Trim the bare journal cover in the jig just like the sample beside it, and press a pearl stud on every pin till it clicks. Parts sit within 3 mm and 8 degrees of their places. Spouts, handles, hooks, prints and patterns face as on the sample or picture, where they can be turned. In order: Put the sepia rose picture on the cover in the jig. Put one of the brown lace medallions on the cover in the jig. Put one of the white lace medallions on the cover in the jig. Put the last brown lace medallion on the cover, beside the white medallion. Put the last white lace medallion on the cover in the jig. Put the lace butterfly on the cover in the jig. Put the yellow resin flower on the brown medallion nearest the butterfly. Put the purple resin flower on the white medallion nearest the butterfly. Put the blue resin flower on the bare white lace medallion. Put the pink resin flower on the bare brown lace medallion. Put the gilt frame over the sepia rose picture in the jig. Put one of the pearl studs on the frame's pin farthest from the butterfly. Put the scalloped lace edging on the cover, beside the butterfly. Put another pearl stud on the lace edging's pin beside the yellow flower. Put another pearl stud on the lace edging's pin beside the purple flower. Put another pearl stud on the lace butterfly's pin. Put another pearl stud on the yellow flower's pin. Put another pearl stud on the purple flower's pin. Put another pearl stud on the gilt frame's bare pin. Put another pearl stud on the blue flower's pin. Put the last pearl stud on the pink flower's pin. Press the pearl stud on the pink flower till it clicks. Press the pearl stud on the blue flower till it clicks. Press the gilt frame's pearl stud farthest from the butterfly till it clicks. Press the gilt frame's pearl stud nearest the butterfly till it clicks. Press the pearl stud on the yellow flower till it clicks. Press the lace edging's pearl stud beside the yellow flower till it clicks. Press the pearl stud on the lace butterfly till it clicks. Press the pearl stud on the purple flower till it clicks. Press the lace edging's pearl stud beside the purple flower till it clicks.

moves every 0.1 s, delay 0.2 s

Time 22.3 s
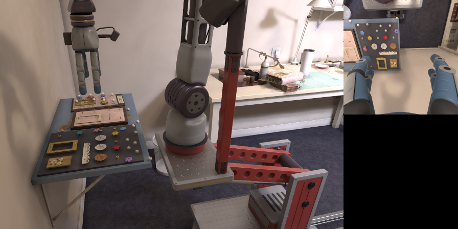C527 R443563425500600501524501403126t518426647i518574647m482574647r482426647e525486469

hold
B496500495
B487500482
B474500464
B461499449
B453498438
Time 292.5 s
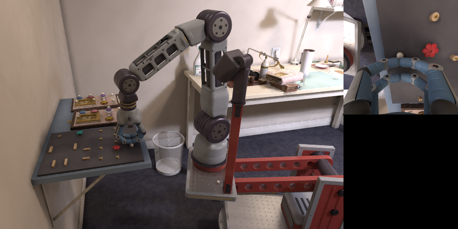C527 R461639465499600505403500477000t519492630i518505630m482506630r482494630e539534495

R501500495t500509494i500486491m500486491r500514491
R501500495t500509494i500486491m500485491r500515491
hold
Rt500509494r500515490
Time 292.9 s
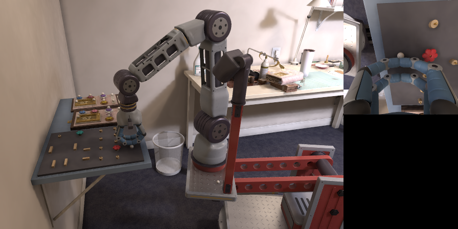C527 R461639463499600505403500477000t519494630i518504630m482506630r482494630e539534495

R500498500i500486491
R500495500t500507496i500488493m500487492r500513492
R500493500t500503498i500495497m500493496r500507496
R500493501t500500499i500499499m500497498r500503498
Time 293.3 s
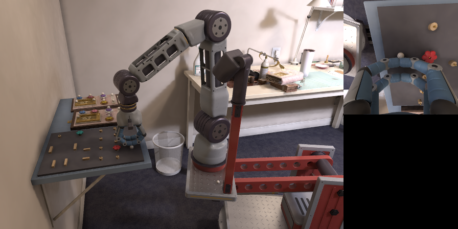C527 R462639462499600505403500477000t519494630i518504630m482506630r482494630e539534495

R500493505t500500499m500498498
R499494508r500502498
R499496507
hold
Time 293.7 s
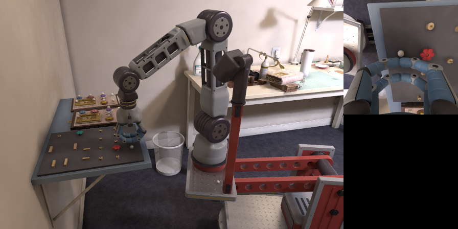C527 R462636463499600505403500477000t519492630i518505630m482506630r482494630e540534496

Rm500498499
hold
Ri500499499r500502499
hold
hold
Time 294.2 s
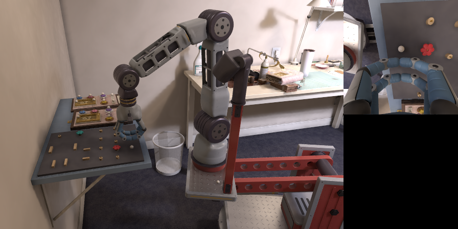C527 R461635465499600505403500477000t519492630i518505630m482507630r482494630e541534496

R500500496i500498499
R500500492
R500500493
R500500495
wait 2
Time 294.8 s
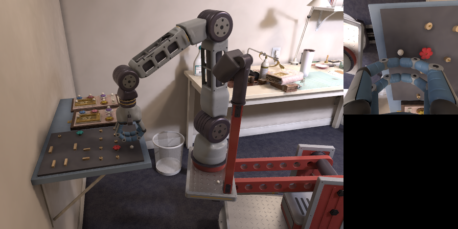C527 R461635462499600505403500477000t519492630i518505630m482507630r482494630e540534496

hold
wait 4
R499504501
R498508502
R498509502i500497499
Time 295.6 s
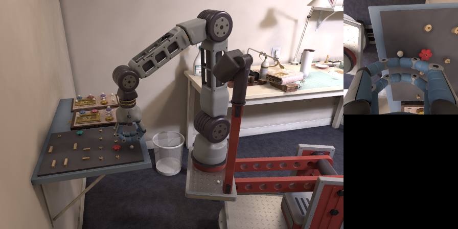C527 R461635462499600505403500477000t519492630i518505630m482507630r482494630e540534496

R499507501
R500506500
R500504500
hold
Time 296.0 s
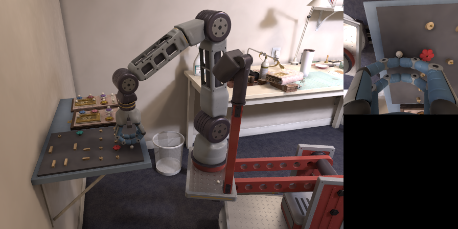C527 R461638462499600505403500477000t519492630i518505630m482507630r482494630e538534495

R500500500500500501500i500498499
R501500498
R501500496
R501500495
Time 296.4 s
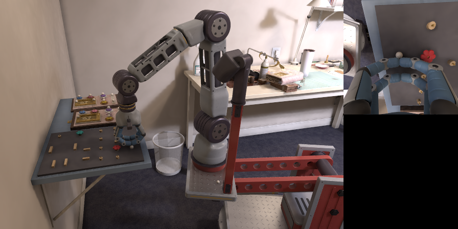C527 R461639462499600505403500477000t519492630i518505630m482507630r482494630e538534495

R502500494m500499499
R502500494
R501500495
R501500495m500498499
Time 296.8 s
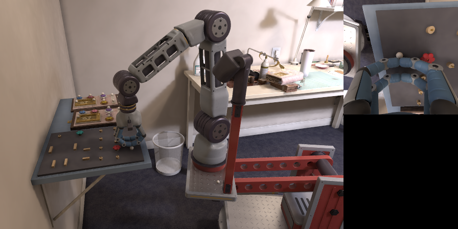C527 R461639460498600505403500477000t519492630i518505630m482507630r482494630e538534494

R502500495
R502500495
R501500495t500505497i500494496m500493496r500506496
Rt500505498
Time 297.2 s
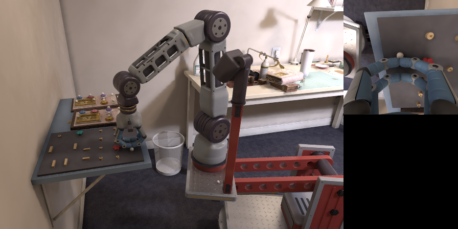C527 R462639458498600505403500477000t519492630i518505630m482507630r482494630e538534494

R500500499i500493497m500493497r500507497
R500498500
R500495500t500505498i500492496m500491496r500509496
R500493500t500506497i500491495m500490495r500510495
